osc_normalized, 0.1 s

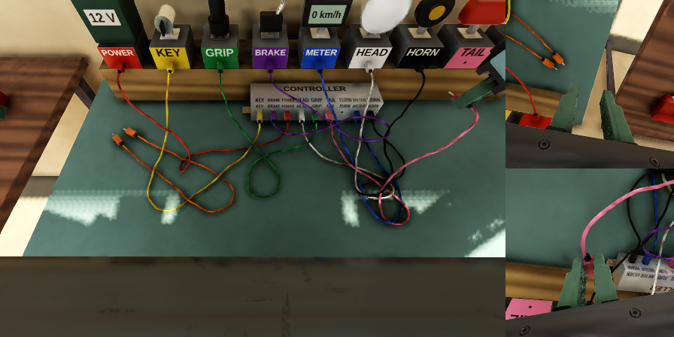R 519 -394 146, 22 7 -97, -39 92 -3, 11. L 440 402 200, 31 -1 -95, 1 100 -1, 27. Base. Head 0 60. Camera 191 0 461, 50 0 -87, 0 -100 0

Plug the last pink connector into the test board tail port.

[0.060, -0.108, -0.002, 0.010, -0.016, -0.108, 1.00, 0.000, 0.000, 0.000, 0.000, 0.000, 0.000, 0.51, 0.000, 0.000, 0.000, 0.000, 0.000]
